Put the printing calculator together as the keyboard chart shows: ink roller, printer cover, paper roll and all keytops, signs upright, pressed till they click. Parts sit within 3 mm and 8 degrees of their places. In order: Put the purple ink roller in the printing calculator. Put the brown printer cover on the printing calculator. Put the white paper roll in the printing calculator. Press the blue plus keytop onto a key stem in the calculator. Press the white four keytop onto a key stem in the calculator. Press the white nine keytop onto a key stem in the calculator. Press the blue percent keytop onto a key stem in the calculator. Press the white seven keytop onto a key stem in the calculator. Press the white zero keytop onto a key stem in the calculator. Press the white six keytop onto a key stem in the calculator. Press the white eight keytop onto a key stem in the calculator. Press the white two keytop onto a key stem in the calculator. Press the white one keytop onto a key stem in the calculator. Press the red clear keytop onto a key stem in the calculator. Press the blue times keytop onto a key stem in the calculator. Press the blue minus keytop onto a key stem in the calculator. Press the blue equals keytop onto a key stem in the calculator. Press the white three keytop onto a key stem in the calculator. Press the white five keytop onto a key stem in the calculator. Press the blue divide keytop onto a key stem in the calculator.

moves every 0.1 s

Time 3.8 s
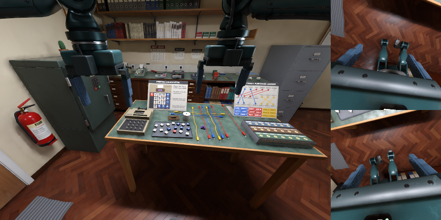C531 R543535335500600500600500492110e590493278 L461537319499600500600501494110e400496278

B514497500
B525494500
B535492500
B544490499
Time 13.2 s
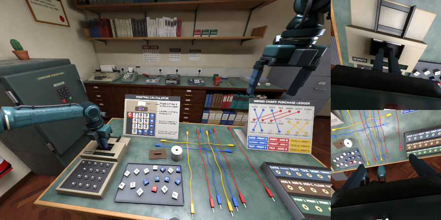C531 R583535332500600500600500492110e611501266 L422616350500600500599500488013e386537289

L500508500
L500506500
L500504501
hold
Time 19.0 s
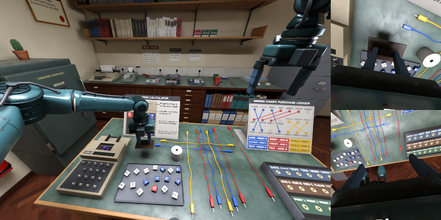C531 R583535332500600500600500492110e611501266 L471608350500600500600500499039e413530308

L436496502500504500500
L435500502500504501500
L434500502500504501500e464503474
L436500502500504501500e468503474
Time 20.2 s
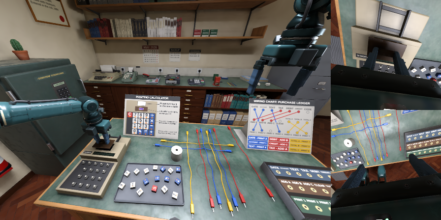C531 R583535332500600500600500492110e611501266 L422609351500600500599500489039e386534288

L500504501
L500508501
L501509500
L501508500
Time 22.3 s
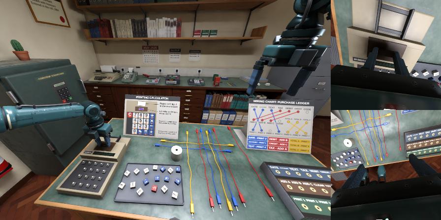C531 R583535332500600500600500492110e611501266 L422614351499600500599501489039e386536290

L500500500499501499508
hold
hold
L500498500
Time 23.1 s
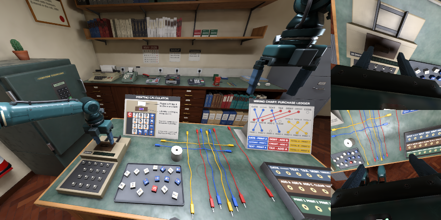C531 R583535332500600500600500492110e611501266 L427609351503600503600497502065e386534289

L545496495505466490500
L550498495505463488500
L553500494504461487500e506497506
L554500494503460485500e508496508
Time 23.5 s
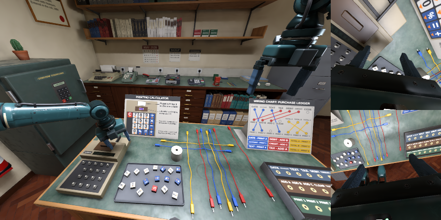C531 R583535332500600500600500492110e611501266 L448609348515598515583480552076e387533290

L553499494502461484500e510497510
L553499494501461482500e511500511
L553499494499462481500e513501513
L550499494498465481500e515502514
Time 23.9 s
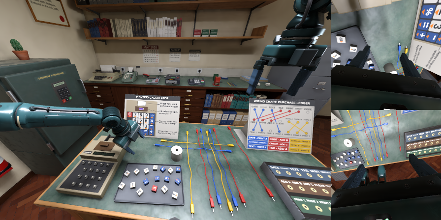C531 R583535332500600500600500492110e611501266 L470608346527592527537464586076e392533295

L536499495498474485500
L523499497498484490500
L514499499499490493500
L513500498499491494500
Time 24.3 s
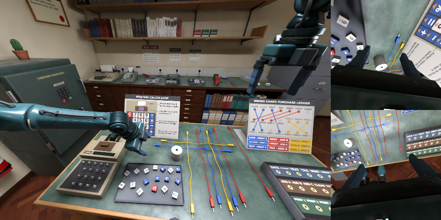C531 R583535332500600500600500492110e611501266 L480608345533589532511462592076e396534298

L513500498499491494500
L513499499499491494500
L515500497498492494500e502523504
Re501501500 L515500497498492494500e497551501
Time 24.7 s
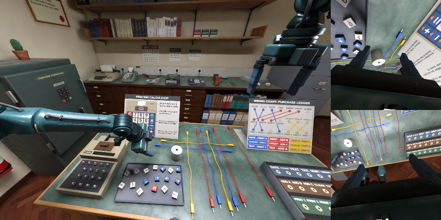C531 R583535332500600500600500492110e611501266 L486607343536586535496464593076e397538300

Re499497498 L513501498499492494500e497571496
L511500500499491494500e503574492
L511501499499491494500e511570490
L512501499499492494500e516563488
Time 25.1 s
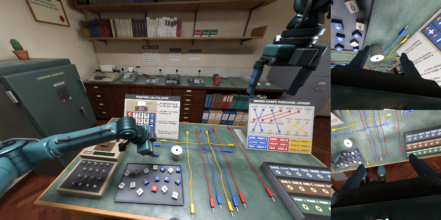C531 R583535332500600500600500492110e610500266 L491607343539584538481467592076e399567298

L512501499499492494500e521557487
L512500499498492494500e526551487
L513500499498491494500e529546487
L515501499498490493500e534545484
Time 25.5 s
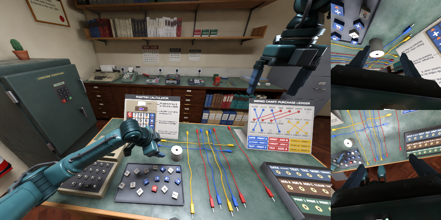C531 R583535332500600500600500492110e610500266 L496607343542581541467472590076e409589292

L524506497497485488500e553560470
L533513496495479483500e576569452
L532520496493477480500e579559440
L522526497493478480500e564540438
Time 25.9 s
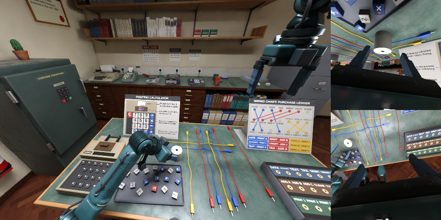C531 R583535332500600500600500492110e610500266 L508613341549574547438491578076e435614275

L511523499495483485500e541523451
L505512500e519509476
L502502500500498498500
L501500500
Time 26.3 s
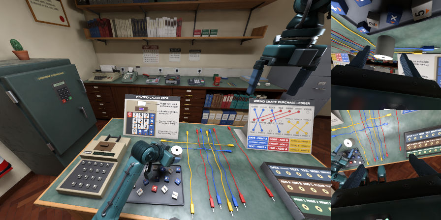C531 R583535332500600500600500492110e610500266 L510618341550571550429500571076e446620262

hold
hold
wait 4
L505503504e510500499
L510506509e521500497
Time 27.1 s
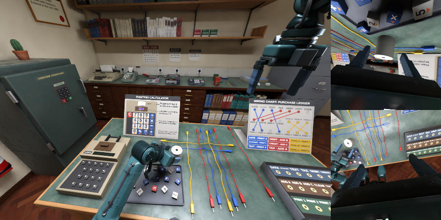C531 R583535332500600500600500492110e611500266 L510618342550571550430500571076e447620262

L512508510e524499496
L510509509e516499499
L507508507e504499503
L504505506e497498506
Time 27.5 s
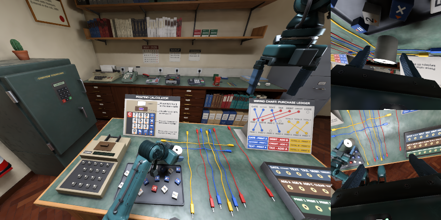C531 R583535332500600500600500492110e610500266 L515622346550571550430500571076e454619262

L502502503e496498504
L501501500500500501465
hold
hold
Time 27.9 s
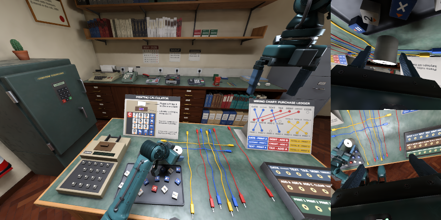C531 R583535332500600500600500492110e610500266 L515623346550571550430500571067e453619263

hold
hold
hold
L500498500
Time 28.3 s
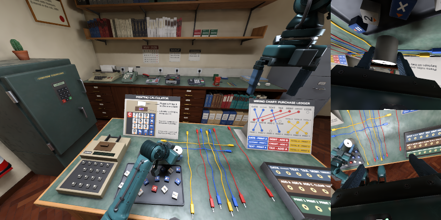C531 R583535332500600500600500492110e610500266 L515623346550571550430500571055e453619263

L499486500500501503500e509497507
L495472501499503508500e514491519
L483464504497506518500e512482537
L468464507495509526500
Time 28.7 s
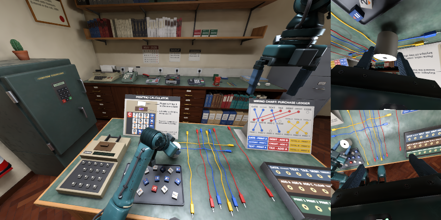C531 R583535332500600500600500492110e610500266 L510611347539580545435489575057e457615270

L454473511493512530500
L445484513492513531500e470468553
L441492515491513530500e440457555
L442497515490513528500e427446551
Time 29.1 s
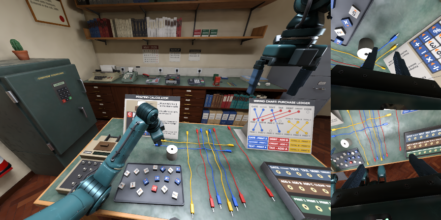C531 R583535332500600500600500492110e610500266 L488605353507595531459475587041e444601293

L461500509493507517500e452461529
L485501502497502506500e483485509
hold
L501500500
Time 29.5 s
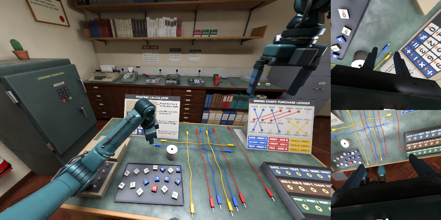C531 R583535332500600500600500492110e610500266 L482605354499596527465475590041e432591300

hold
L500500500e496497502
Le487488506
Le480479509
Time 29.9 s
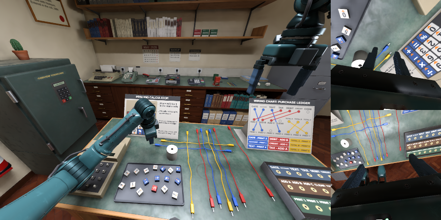C531 R583535332500600500600500492110e610500266 L482605354499596527465475590041e429589301

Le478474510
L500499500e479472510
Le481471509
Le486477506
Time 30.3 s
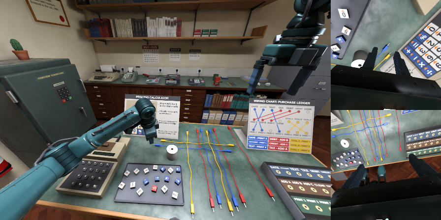C531 R583535332500600500600500492110e610500266 L482605354498596527465475590041e421578305

hold
hold
L512501497497506492535
L525503493494512483500e497507496
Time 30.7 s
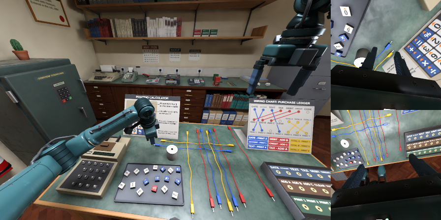C531 R583535332500600500600500492110e610500266 L485605353507597524468480593048e419576306

L533507491492517477500
L534511491493519474500
L531517492494519471500
L525521493496518470500
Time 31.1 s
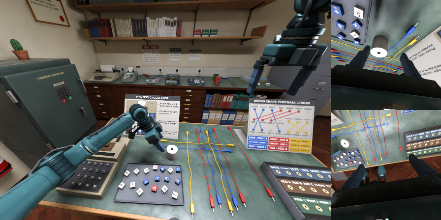C531 R583535332500600500600500492110e610500266 L498611349547588507490498599076e418583301

L517523495497516472500
L511522496499513475500
L505513498500507485500
L501505499
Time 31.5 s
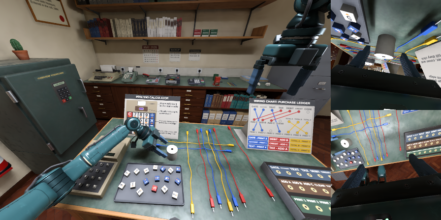C531 R583535332500600500600500492110e610500266 L502617348570571496505500600076e417593293

L500500500500500499500
L500501500
L500500501500500500500
hold
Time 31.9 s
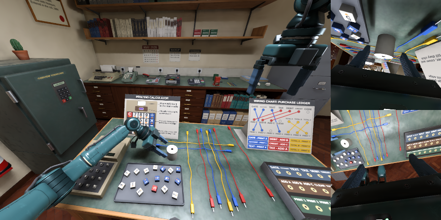C531 R583535332500600500600500492110e610500266 L502618348571571496505500600076e417593293

Le492489505
Le485480508
Le483475510
Le486475510
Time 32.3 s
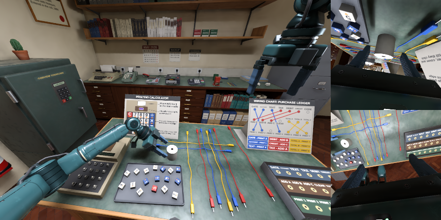C531 R583535332500600500600500492110e610500266 L502618348570571496505500600076e412587296

Le488475509
Le490475509
Le492475509
L500499500e493475508
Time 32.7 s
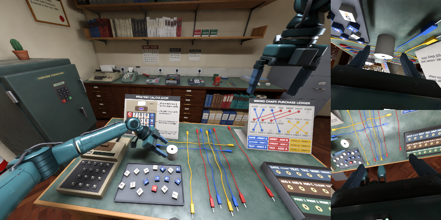C531 R583535332500600500600500492110e610500266 L502618348570571496505500600076e408576300

Le495474508
Le497475508
hold
hold
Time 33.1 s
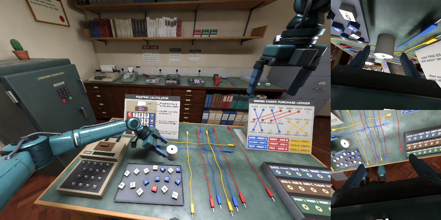C531 R583535332500600500600500492110e610500266 L502618348570571496505500600076e406567303

hold
L506505499
L511510498501500500500
L514512498
L512510499
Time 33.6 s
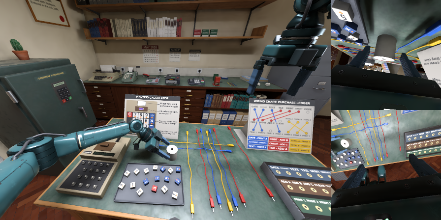C531 R583535332500600500600500492110e610500266 L506621347570571496505500600076e409569304

L511507499e509502504
L507505499e505499503
L504503500
L501501500500500500465
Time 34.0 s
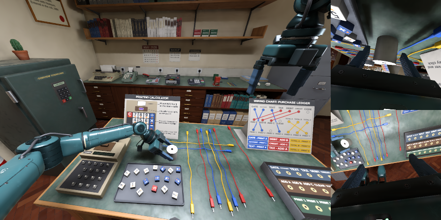C531 R583535332500600500600500492110e610500266 L509623347570571496505500600076e411569305

hold
hold
L500500500
hold
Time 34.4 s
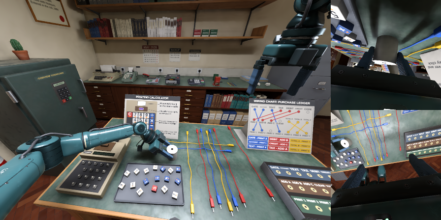C531 R583535332500600500600500492110e610500266 L509623347570571496505500600055e412569305

hold
L500498500
L499486500500501504500
L495472501500501509500
L482462504500502518500
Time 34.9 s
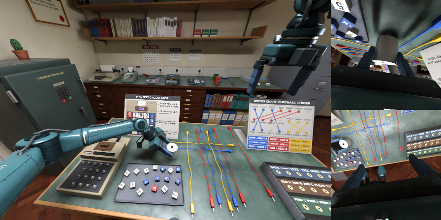C531 R583535332500600500600500492110e610500266 L508618347566575496506500600055e412565306

L466460507500504526500
L451468511500505531500
L440480514499504533500e507460506
L434491516499504533500e507468503
